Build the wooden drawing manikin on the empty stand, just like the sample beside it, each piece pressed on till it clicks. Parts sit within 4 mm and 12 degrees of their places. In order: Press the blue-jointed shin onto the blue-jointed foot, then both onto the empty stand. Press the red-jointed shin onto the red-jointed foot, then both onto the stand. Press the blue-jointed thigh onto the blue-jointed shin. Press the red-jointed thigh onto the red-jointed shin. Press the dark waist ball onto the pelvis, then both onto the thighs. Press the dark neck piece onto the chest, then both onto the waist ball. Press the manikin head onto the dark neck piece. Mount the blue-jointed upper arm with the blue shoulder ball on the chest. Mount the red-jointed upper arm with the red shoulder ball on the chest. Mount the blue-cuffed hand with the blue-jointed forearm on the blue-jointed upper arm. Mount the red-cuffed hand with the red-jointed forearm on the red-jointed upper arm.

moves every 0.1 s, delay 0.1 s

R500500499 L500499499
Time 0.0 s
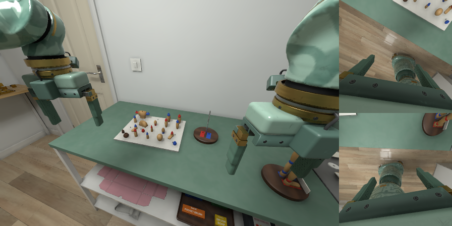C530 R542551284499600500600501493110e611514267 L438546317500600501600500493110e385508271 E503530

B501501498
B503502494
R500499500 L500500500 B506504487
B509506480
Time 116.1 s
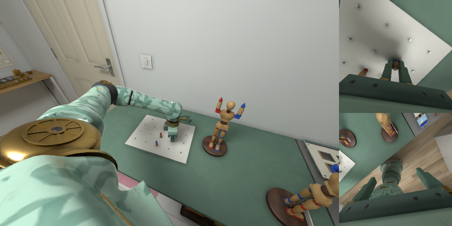C540 R582548249499600501566501425110e608509182 L505640359500600500495500400017e440558348 E548540

L499499500
L500493500
L498485499
L486475495
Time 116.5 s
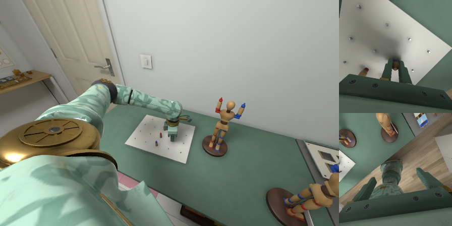C540 R582548249499600501566501425110e608508182 L505639358500600500495500400017e440556348 E548540

L472470489
L459468484
L452470481
L457478482
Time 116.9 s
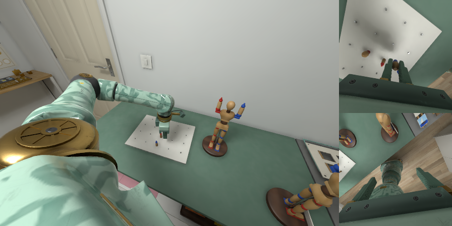C540 R582548249499600501566501425110e608509182 L495628355500600501495501400017e428550345 E548540

L469489487
L483501493
L495508498
L500509499500500500500
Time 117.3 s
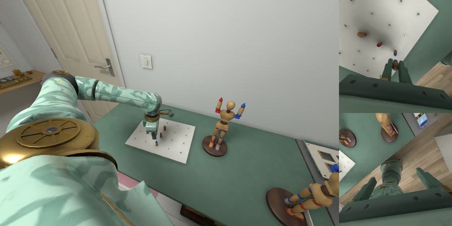C540 R582548249499600501566501425110e608509182 L482623350500600500495500400017e414545339 E548540

L501506500
L501503500
L501502500
hold
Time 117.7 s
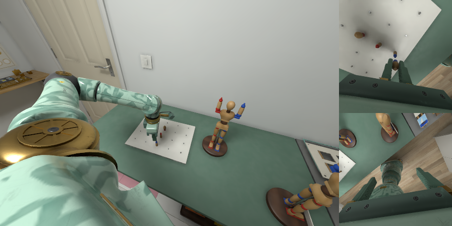C540 R582548249499600501566501425110e608509182 L482626350500600500495500400017e415546339 E548540

hold
hold
L501504500
L503509501
L504510501
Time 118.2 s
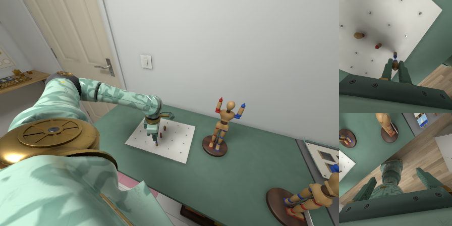C540 R582548249499600501566501425110e608509182 L482627350500600500495500400017e416546339 E548540

L503509500
L501510500
L500512499
L499512499
